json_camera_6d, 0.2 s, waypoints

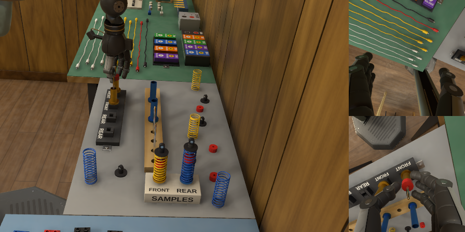R -188 -132 1148, -8 81 59, 33 -54 78, 29, tips 0 -22 145, 23 16 145, 0 25 148, -23 16 146. L -250 -452 1314, -8 83 55, 37 54 -76, 126, tips 0 76 145, 23 -74 147, 0 -74 147, -23 -74 147. Base. Camera 1451, 8 -83 -55
{"right": {"position": [-0.188, -0.132, 1.148], "rotation": [-0.941, -0.252, 0.224, 0.328, -0.535, 0.778], "gripper": 0.029, "thumb": [0.000, -0.022, 0.145], "index": [0.023, 0.016, 0.145], "middle": [0.000, 0.025, 0.148], "ring": [-0.023, 0.016, 0.146]}, "left": {"position": [-0.250, -0.452, 1.314], "rotation": [0.925, -0.140, 0.352, 0.370, 0.539, -0.757], "gripper": 0.126, "thumb": [0.000, 0.076, 0.145], "index": [0.023, -0.074, 0.147], "middle": [0.000, -0.074, 0.147], "ring": [-0.023, -0.074, 0.147]}, "base": [0.000, 0.000, 0.000]}

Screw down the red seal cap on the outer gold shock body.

{"right": {"position": [-0.187, -0.131, 1.147], "rotation": [-0.986, 0.004, -0.169, -0.138, -0.598, 0.789], "gripper": 0.034, "thumb": [0.000, -0.026, 0.145], "index": [0.023, 0.023, 0.146], "middle": [0.000, 0.025, 0.147], "ring": [-0.023, 0.023, 0.146]}, "left": {"position": [-0.250, -0.452, 1.314], "rotation": [0.926, -0.141, 0.352, 0.369, 0.540, -0.756], "gripper": 0.126, "thumb": [0.000, 0.076, 0.145], "index": [0.023, -0.074, 0.147], "middle": [0.000, -0.074, 0.147], "ring": [-0.023, -0.074, 0.147]}, "base": [0.000, 0.000, 0.000]}
